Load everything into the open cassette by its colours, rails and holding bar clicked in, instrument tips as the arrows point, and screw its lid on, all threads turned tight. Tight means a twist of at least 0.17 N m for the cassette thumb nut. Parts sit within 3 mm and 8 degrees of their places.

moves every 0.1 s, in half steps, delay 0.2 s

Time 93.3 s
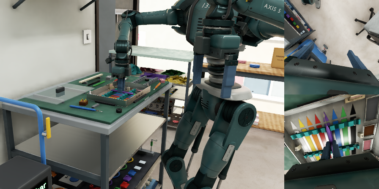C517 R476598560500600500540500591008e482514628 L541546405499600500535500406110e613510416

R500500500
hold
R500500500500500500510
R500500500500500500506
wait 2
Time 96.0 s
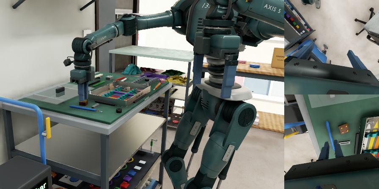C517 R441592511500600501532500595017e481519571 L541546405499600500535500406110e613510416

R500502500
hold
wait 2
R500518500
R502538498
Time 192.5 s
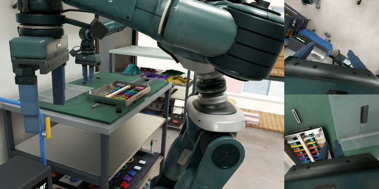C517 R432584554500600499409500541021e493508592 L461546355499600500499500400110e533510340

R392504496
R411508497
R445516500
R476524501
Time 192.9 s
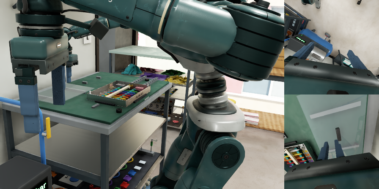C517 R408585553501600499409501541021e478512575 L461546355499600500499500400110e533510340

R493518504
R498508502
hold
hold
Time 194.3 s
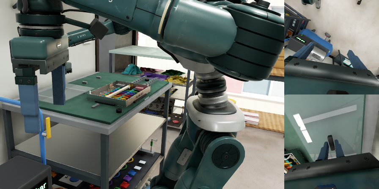C517 R405595554500600500409500541021e475518569 L461546355499600500499500400110e533510340

R500500500
R500500500498500500479
hold
R500500500500500500500
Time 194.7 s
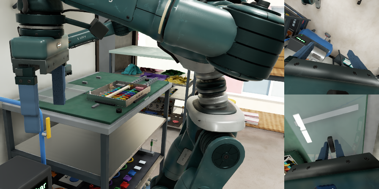C517 R405596554500600499409500541018e475519569 L461546355499600500499500400110e533510340

hold
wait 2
R500484500
R502468502500500500500
R504448501e506464519
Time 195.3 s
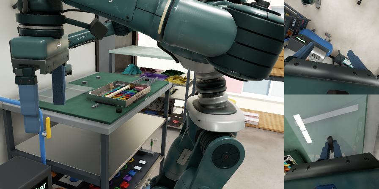C517 R405596554500600499409500541013e475518569 L461546355499600500499500400110e533510340

R515438501
R541452507
R570476511
R596492515
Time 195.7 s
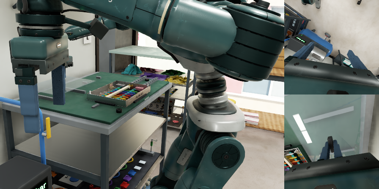C517 R409585554499600499409500541013e479511576 L461546355499600500500500400110e533510340

R610496514
R618500514
R618500516
R618500516
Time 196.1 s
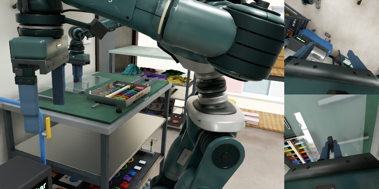C517 R432584557499600499409500541013e495508593 L461546355499600500499500400110e533510340

R620500516
R620500516
R617500517
R602502514
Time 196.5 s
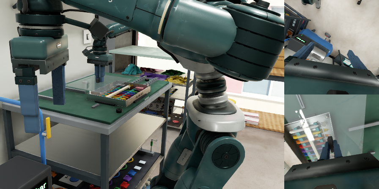C517 R461584560499600499409500541013e515508604 L461546355499600500499500400110e533510340

R580504511
R549514507
R523520503
R506516501
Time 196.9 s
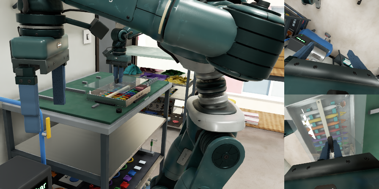C517 R475586562500600499409500541013e530508608 L462546355499600500499500400110e533510340

hold
hold
hold
hold
hold
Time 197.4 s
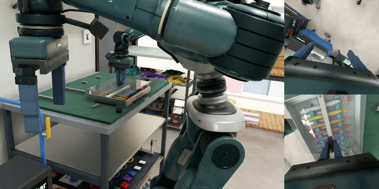C517 R476588562500600499409501541013e530509608 L461546355499600500499500400110e533510340

hold
R502508502
R503516503
R503520503
R500518502
R500512502
hold
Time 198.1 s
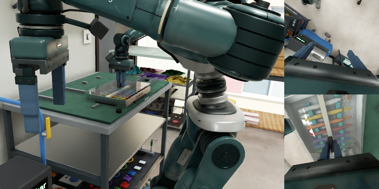C517 R476592562500600498409501541013e530509608 L461546355499600500500500400110e533510340

hold
hold
R502500502502500500510
R502500502502500500508
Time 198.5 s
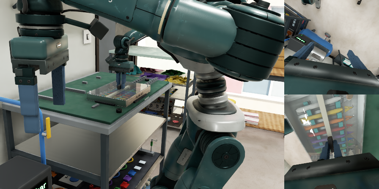C517 R476592562500600499409501541013e529509608 L461546355499600500500500400110e533510340

R500500500
hold
hold
hold
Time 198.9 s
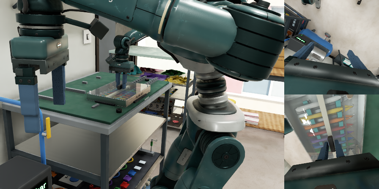C517 R476592563500600499409500541021e529509608 L461546355499600500499500400110e533510340

R500484498
R501468494500496500512
R504464472500484500500
R504472446500470500500e464492494
R505486411500452500500e427492484
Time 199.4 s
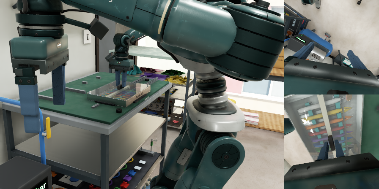C517 R477588561500600499408500538028e529509608 L461546355499600500499500400110e533510340

R505496386500440500500
R508500373500432500500
R509500369500430500500
R510500371500432498500e373506420
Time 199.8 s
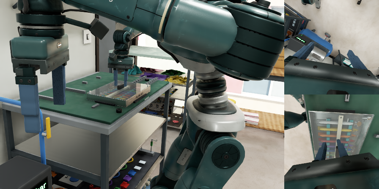C517 R477585541500600500400500501033e509508602 L461546355499600500499500400110e533510340

R507502375498434498500e382500406
R506514398498446500500e410510412
R506526425498460500500e439518432 Le498500500
R503534460498478500500
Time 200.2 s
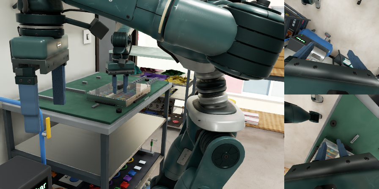C517 R479586514501600500412501453033e484510583 L461546355499600500499500400110e533510340

R501534485
R502522498
R500510500500500500500
hold
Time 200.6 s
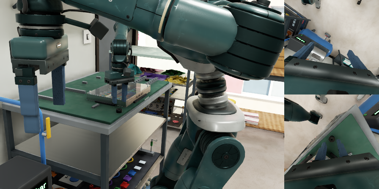C517 R479593507501600500419501441033e480514577 L461546355499600500499500400110e533510340

hold
hold
R500516500
R500534500
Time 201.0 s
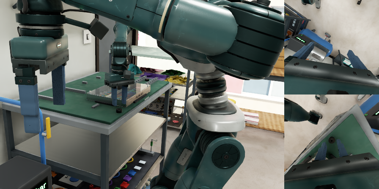C517 R479593507501600500419501441033e480514577 L461546355499600500499500400110e533510340

R500538500
R500530500
R500516500498502500500
R500506500
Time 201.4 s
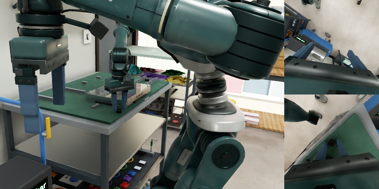C517 R479600507501600500419501441033e480518576 L461546355499600500499500400110e533510340

R500500500500500500500
R500500500500500500467
hold
hold
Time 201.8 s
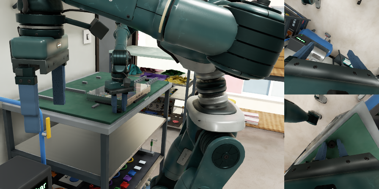C517 R479601507501600500419500442032e480519576 L461546355499600500499500400110e533510340

hold
hold
hold
R500482500
R500460500
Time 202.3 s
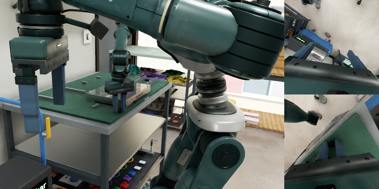C517 R479601507501600500419500442023e480519577 L461546355499600500499500400110e533510340

R497438503500498500500
R490426510500490500500
R472442529500470500500
R449470548500448500500
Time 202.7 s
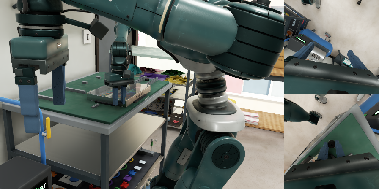C517 R478589508500600499421500439023e481512579 L461546355499600500499500400110e533510340

R431490565502428500500
R421498575502418500500e535476537
R417500578500414500500e531484530
R417502578500412502500e526488525
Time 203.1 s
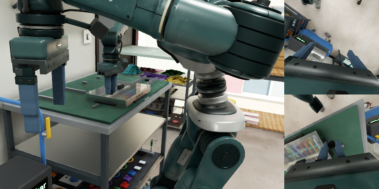C517 R463585523501600499465500406023e488506588 L461546355499600500499500400110e533510340

R419502576500414502500
R426502570502420502500
R443508556502436500500
R466518532500462500500
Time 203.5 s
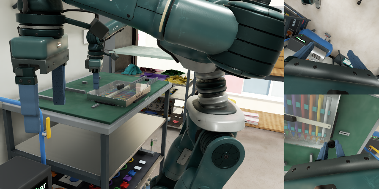C517 R448585537501600499518499402023e492504591 L462546355499600500500500400110e533510340

R487520513500482502500
R497512503
hold
hold
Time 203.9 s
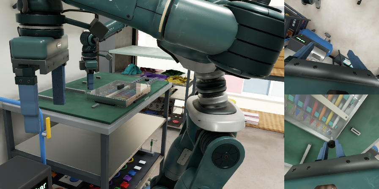C517 R443588542500600500536500407023e492506591 L461546355499600500499500400110e533510340

R500500500
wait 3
R500508500
R500516502
R500518502
R500516500
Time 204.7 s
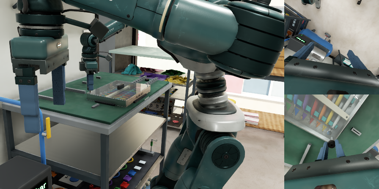C517 R443590542500600500536500407023e492507591 L461546355499600500499500400110e533510340

hold
hold
hold
R498504500500546500500
R498504500500594500500e498500498
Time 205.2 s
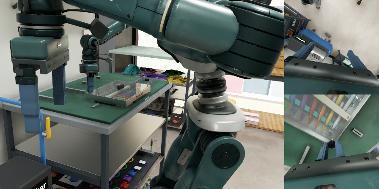C517 R443591542501600500536500407022e492507590 L462546355499600500499500400110e533510340

R498504500500614500500
R498504500500616500500
R498504500500616500500
R498504500500616500500e498500498
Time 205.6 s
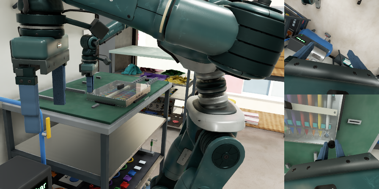C517 R443591542501600499472500404022e492508591 L462546355499600500499500400110e533510340

R498504500500616500500
R498504500502616500500
R498502502500616500500
R498502502500616500500
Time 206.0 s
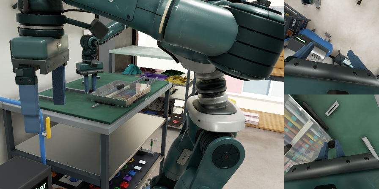C517 R443591541500600499405500468022e492508591 L462546355499600500499500400110e533510340

R498502502502616500500e498498498
R500502502500616500500
R500502502500616500500
R500502502502616498500
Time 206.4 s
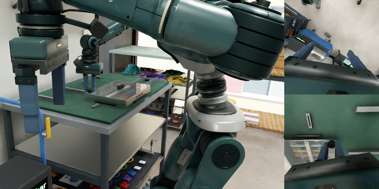C517 R443592541500600499409500541022e492509591 L462546355499600500500500400110e533510340

R500502502500614498500e500500500
R500502502500614500500
R502502502500616500500
R502502502500616498500
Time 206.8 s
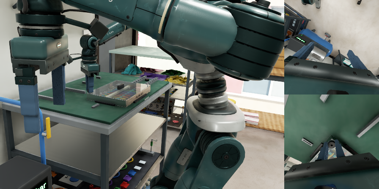C517 R443592542500600500470500595022e492509591 L462546355499600500500500400110e533510340

R502502502500614498500e500502500
R502502502500614498500
R502502502500616498500
R502502500500616500500e500502500
